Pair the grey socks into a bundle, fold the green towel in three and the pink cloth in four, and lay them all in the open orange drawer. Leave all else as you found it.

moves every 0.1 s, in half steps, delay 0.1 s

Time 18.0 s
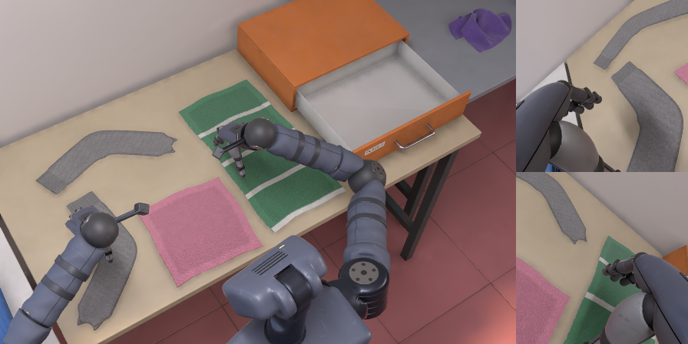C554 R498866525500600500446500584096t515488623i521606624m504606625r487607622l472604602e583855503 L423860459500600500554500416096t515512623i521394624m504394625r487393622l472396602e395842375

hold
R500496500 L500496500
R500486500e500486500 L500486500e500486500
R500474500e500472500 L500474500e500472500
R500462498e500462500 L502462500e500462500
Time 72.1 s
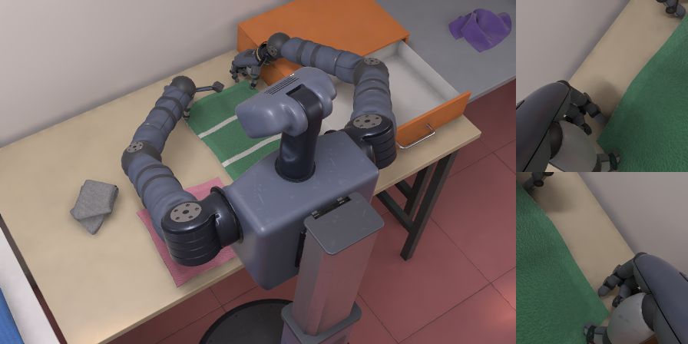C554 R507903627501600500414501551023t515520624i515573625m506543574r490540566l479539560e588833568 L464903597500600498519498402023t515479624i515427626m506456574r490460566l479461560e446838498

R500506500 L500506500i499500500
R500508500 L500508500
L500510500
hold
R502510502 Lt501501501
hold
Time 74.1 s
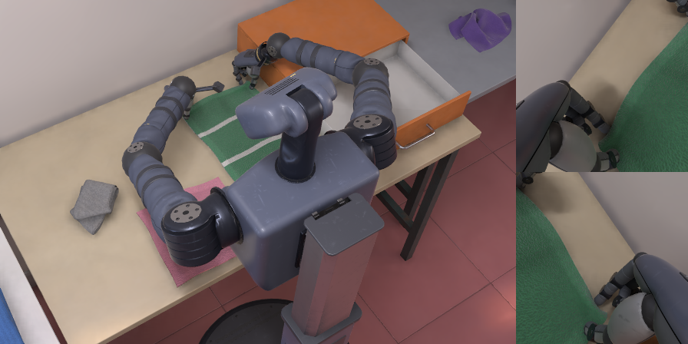C554 R507903626502600500414502551014t515522625i516558626m506543574r490540566l479539560e587833568 L464903597500600499519499402013t514477625i516442627m506457574r490460566l479461560e447838498

Ri501492499 Li501506499
Ri501493498 Lt500498500i500502500
Lt501486497i502511496m500500499r500500499l500500499
Rt501515497i502490496m500500499r500500499l500500499 Lt503475493i504521490m500500497r500500497l500500497
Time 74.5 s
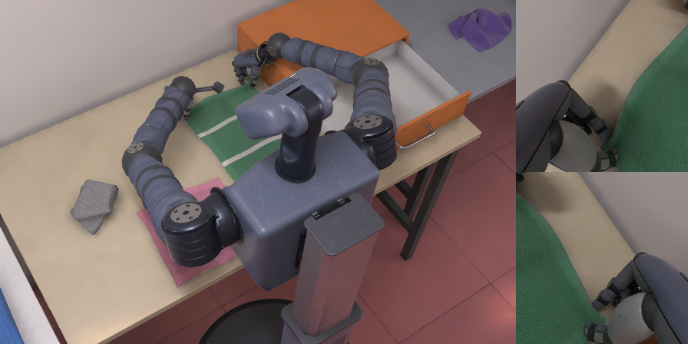C554 R507903626501600500414501551010t515521625i517550625m506543574r490540566l479539560e587833568 L464903597500600498519498402008t514476624i517450625m506457574r490460566l479461560e447838498

Rt502527493i503482491m500500497r500500497l500500497 Lt504466488i506527484l501500497
R500510502t504535488i505476485l501500497 Li505525485m500500497r500500497
Rt503533489m500500497r500500497 Lt504470489m500500497r500500497l501499497
Rm500500497r500500497l501501497 Lm500500497
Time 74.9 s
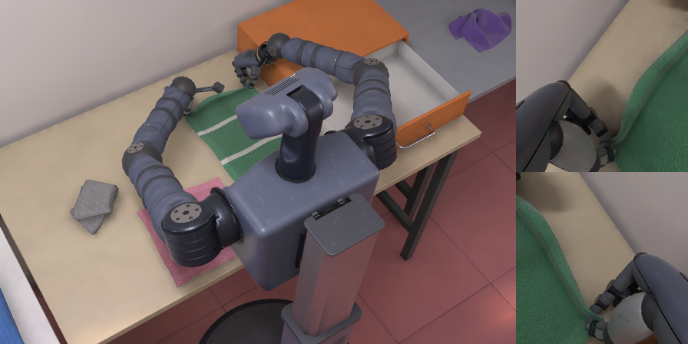C554 R508903626502600500414502551001t515527624i518543623m506543572r490540564l479539558e587833568 L464903597500600498519498402000t514470623i518456623m506456571r490460563l479461557e447838498

Rt503532489i505476485m500500497 Lt504470489m500500497r500500497
Rt503532488m500500497r500500497l500500498 Lt504470489i506526484m500500497r500499497l500500498
Rm500500497r500500497l500500498 Lm500500497l500500498
R500508500m500500497l500500498 L498508500t504470488m500500497r500499497l500500498
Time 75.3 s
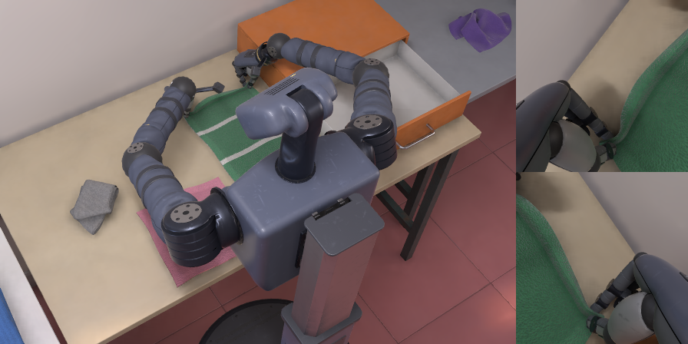C554 R508903626501600500414501551000t515529624i518545623m506543568r490540561l479540555e587833568 L464903597500600498519498402000t514469624i518455624m506456567r490460560l479460554e447838498

R507492489504502498500t504532488m500500497r500501498l500501498 L503492492m500500497l500499498
R515472474509502493500r500501498l500501498 L510472481500502500500i506526484m500499498r500499498
R526452457513504493500m500501498 L520448466502504500500
R534438444515504492500r500501499l500501499 L531434452502504500500m500499499r499499499l500499499
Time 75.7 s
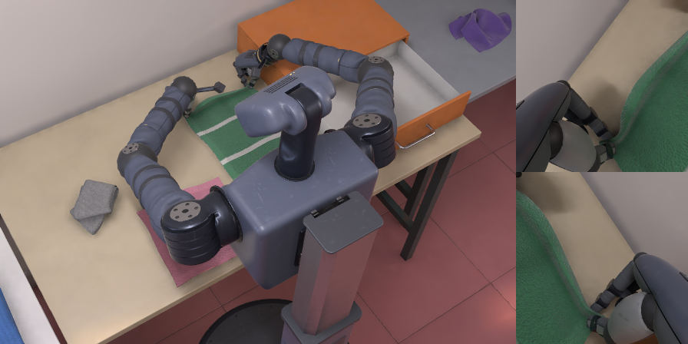C554 R509901624504600503415502552000t515530624i518545624m506543565r490541558l479541552e592831568 L465901595500600498519498402000t514469624i518455624m506456563r490459557l478459552e443838497

R541440435512502495500l500501499 L538438442500504500500r499499499
R543450435506500497500m500501499r499501499 L542450437e459486476
R545460435502500498500r499501499 L545460433r500499500e465490478
R547468431r499502499 L547466429500500500500e474496481
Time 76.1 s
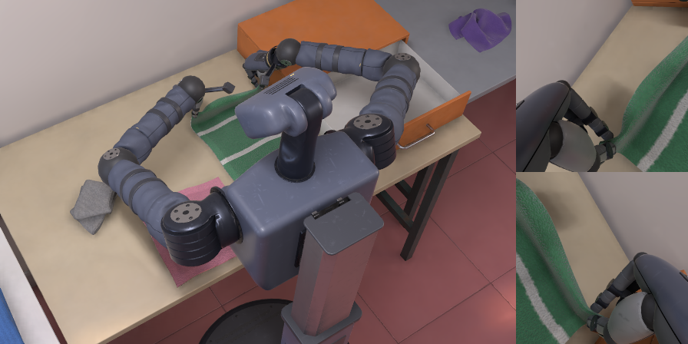C554 R517889611508599511416500554000t515530624i518545624m506545563r490542556l478542551e608824565 L473888583500600499517499401000t514468624i518454624m506455563r490457556l478458551e433835491

R548480426 L550480424e480504480
R550496424r500501500 L550496422
R548514426498500500500 L550514424
R547528429 L548528426
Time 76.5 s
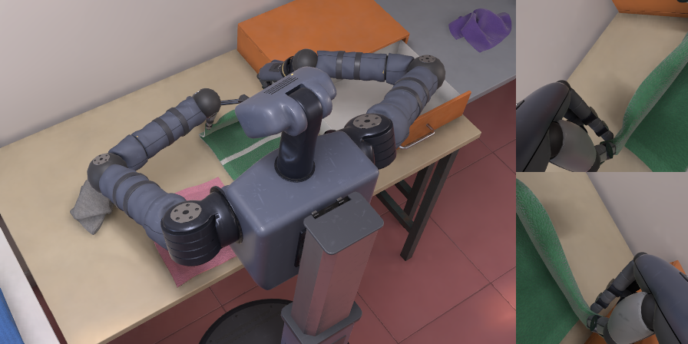C554 R528884596508599512416500554000t515530624i518545624m506545563r490543556l478542551e621820558 L483884567500600500517500401000t514468624i518454624m506455562r490457556l478458551e428836487

R545538433500500500500 L547540431
R542546437 L541546435500500500500e508532485
R533550448 L534550446
R526548461 L526550459
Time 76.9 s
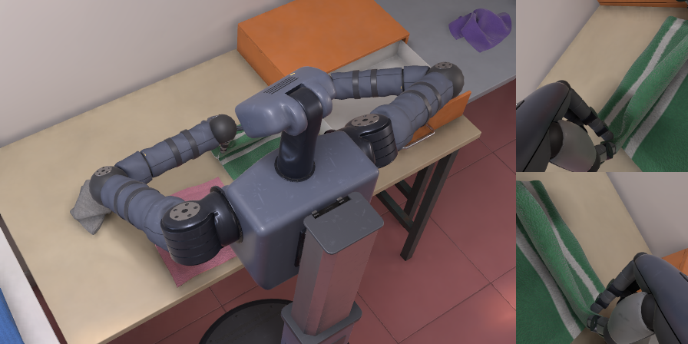C554 R538892581508599512416500554000t515530624i518545624m506545563r490543556l478542551e630819551 L493891552500600500517500401000t514468624i518454624m506455562r490457556l478458551e429843483

R519542472 L519544472
R512532481 L512534483
R505518491 L507518491
R502506498
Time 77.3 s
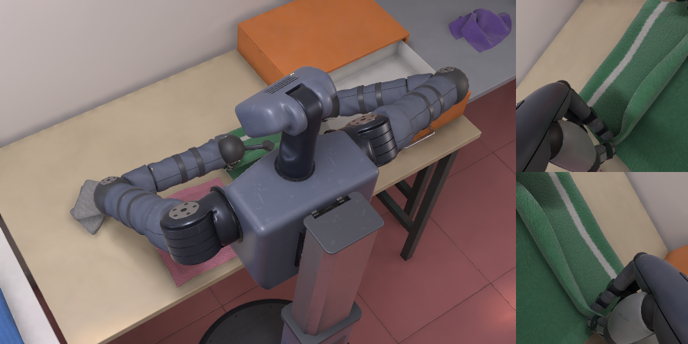C554 R542900574508599512416500554000t515530624i518545624m506545563r490543556l478542551e632820549 L498900545500600500517500401000t514468624i518454624m506455562r490457556l478458551e431849480

hold
hold
R500498500t503528490i504478488m500500501r500500501l500500501 L498498500t504474490i505522487m500500501r500500501l500500501
R500496500t501511497i500500499m500499505r500499502l501498502 L498496500t502491497i501501498m500501505r500502503l501502504
R500494502t500491500i497526503m500498510r500499505l501497507 L500494500t501511501i498476503m500502508r500503506l501502506
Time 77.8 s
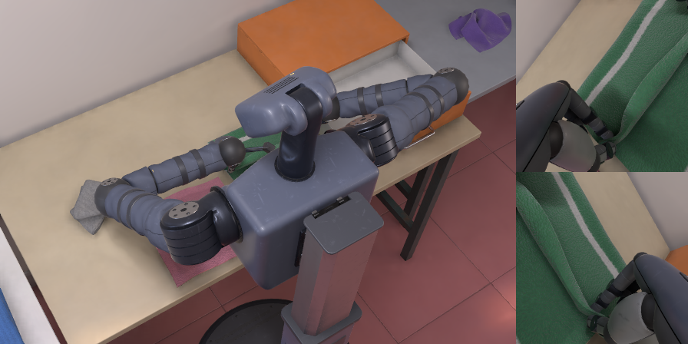C554 R542901574508599512416500554000t515530624i518546624m506545563r490543556l478542551e632820549 L498901545500600500517500401000t514468623i517454624m506455563r490457556l478458551e432849480

R500494500t500484500i497532502m500500508r500498505l501498507 L500494500t501518501i497465502m500500506r500502508l501502506
R500494500t501480500i499529500m500500506l500499506 L500494500t501522501i497468500m500500506l500501504
Rt500489500i499516499r500500502 L500494500t500512500i499485498m500500505r500500504l500501503
R498496500i500506499r500500502 Lt500503500i500497499l500500502
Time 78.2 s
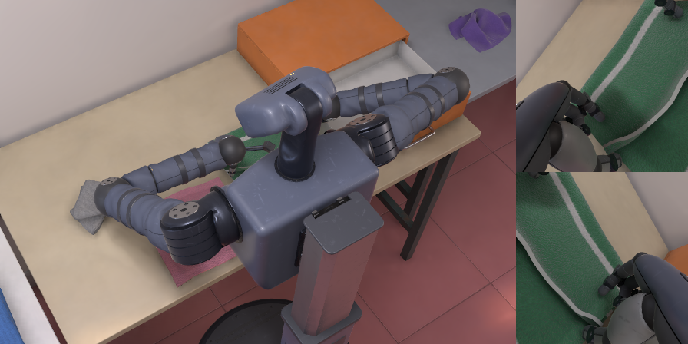C554 R542900574508599512416500554031t515515624i515577625m506544573r490541562l478539559e633820549 L498900545500600500517500401033t515486624i515420626m506456572r490460565l478461558e431849480

Ri500501500m500500501r500500502 Li500501500
Rt500501500r500500502
Rr500500502
R500496500 L500496498
R500478498500500502500r500499501 L500478498
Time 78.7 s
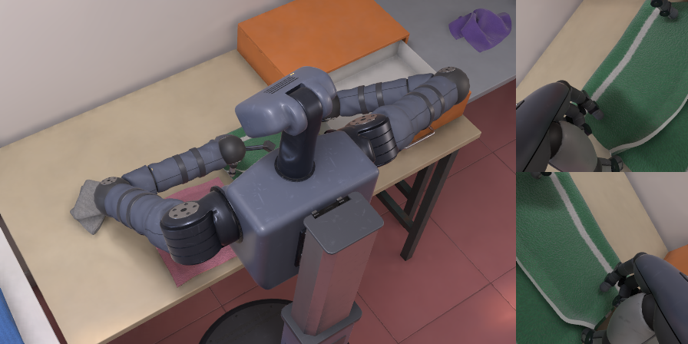C554 R542899574508599512416500554033t515514624i515580625m506544574r490541565l478539559e633819549 L498899545500600500517500401033t515486624i515420625m506457574r490460566l478461560e431849480

R498454498498498502500r500499501 L498454498e491478511
R496432498 L498432498e490468517
R494416499496498502500 L498418496500498500500e492464519
R496408500 L498412496e494460521
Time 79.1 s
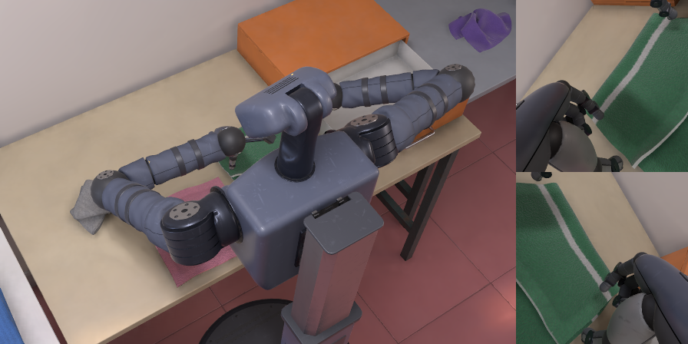C554 R541888574507599511415500553033t515514624i515580625m506544574r490540566l478539559e635816547 L498888545500600500517500401033t515486624i515420625m506457574r490460566l478461560e430845482

R496406498496498500500 L498408496500498500500e496458523
R494406499496498500500 L500406496500498500500e499458524
R494406499496498502500 L500408496e501456524
R494410499496498502500 L498410498500498500500
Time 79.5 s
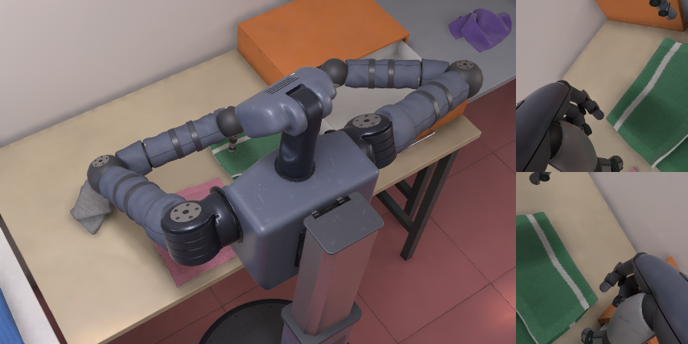C554 R540868574505600508415500552033t515514624i515580625m506544574r490540566l478539559e637810545 L497868544500600500519500402033t515486624i515420625m506457574r490460566l478461560e428836487

R494414499496498502500 L498414496e498442522
R490432499494496503500 L495430494498496500500e492430519
R486454498492494505500 L493450493498494500500e491430513
R484488498490494505500 L493484491500494500500e488458501
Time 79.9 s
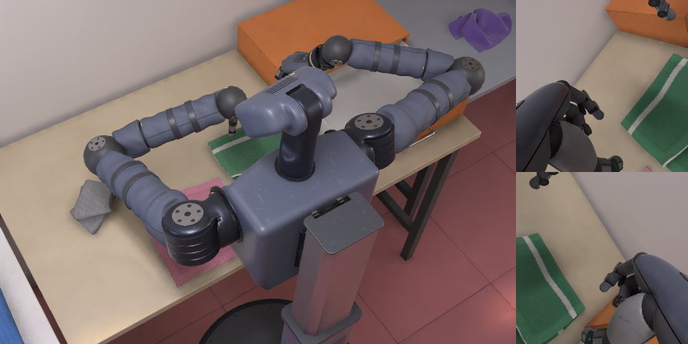C554 R538851573503600505413500550033t515514624i515580625m506544574r490540566l478539559e638807545 L497851543500600500521500402033t515486624i515420625m506457574r490460566l478461560e428824491

R486516498490494505500 L493514491500494500500e489484495
R490518499 L495518494e498502496
hold
hold
